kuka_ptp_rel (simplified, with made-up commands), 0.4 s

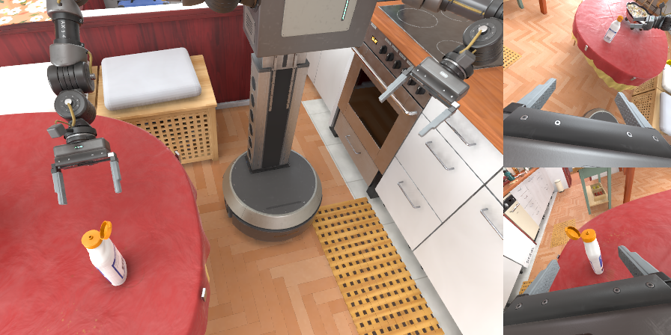R joints 47 101 -90 102 14 1 -89, 460 -658 233, 88 4 -48, 2 -100 -3, 110. L joints 82 40 -61 120 -64 2 -75, 504 69 381, 19 -73 -65, -93 -35 12, 110. Torso joints 777. Camera 937 -425 851, -59 19 -78, 25 97 4

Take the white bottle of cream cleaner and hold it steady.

R: PTP_REL {A1 -2.22, A2 -4.16, A3 -3.67, A4 -8.21, A5 6.76, A6 5.00, A7 -0.77}
L: PTP_REL {A1 -0.01, A2 0.04, A3 0.02, A4 0.05, A5 0.01, A6 0.00, A7 0.02}
